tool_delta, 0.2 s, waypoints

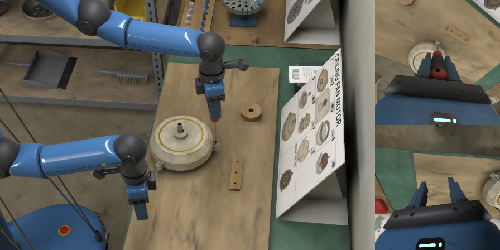R -192 1297 932, 0 100 0, -11 0 99, 52. L 3 1239 1208, 1 100 -1, 15 -1 -99, 33. Base. Camera 1436, -4 73 68, 100 6 0

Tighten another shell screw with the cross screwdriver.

R499500500 L499500503500500501467 B500500500
